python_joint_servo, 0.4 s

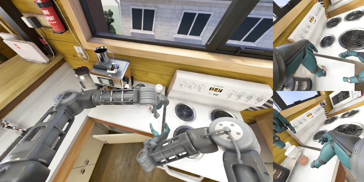R joints 87 4 -138 119 -154 113 47, 431 -67 85, 84 29 -45, 33 -94 0, 84, tips 15 -2 124, 21 96 125, 4 96 125, -12 97 121. L joints 70 28 -77 107 55 -67 34, 500 -44 184, -1 0 -100, -71 71 1, 56, tips 15 1 124, 15 -95 125, 6 -43 74, -10 -41 66. Torso joints 460. Base. Camera 229 22 714, 55 17 -82, 30 -95 0
right.servo_j([1.520, 0.077, -2.413, 2.072, -2.682, 1.965, 0.814])
right.gripper.move(0.084)
right.move_thumb(0.015, -0.002, 0.124)
right.move_index(0.021, 0.096, 0.125)
right.move_middle(0.004, 0.096, 0.125)
right.move_ring(-0.012, 0.097, 0.121)
left.servo_j([1.224, 0.481, -1.343, 1.863, 0.955, -1.168, 0.591])
left.gripper.move(0.056)
left.move_thumb(0.015, 0.001, 0.124)
left.move_index(0.015, -0.095, 0.125)
left.move_middle(0.006, -0.043, 0.074)
left.move_ring(-0.010, -0.041, 0.066)
torso.move(0.460)
base.move(0.000, 0.000, 0.000)

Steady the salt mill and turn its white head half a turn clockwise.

right.servo_j([1.535, 0.053, -2.414, 1.925, -2.708, 1.841, 0.758])
right.move_thumb(0.015, -0.003, 0.125)
right.move_ring(-0.012, 0.097, 0.122)
left.servo_j([1.225, 0.479, -1.317, 1.750, 0.925, -1.168, 0.624])
left.move_middle(0.006, -0.044, 0.075)
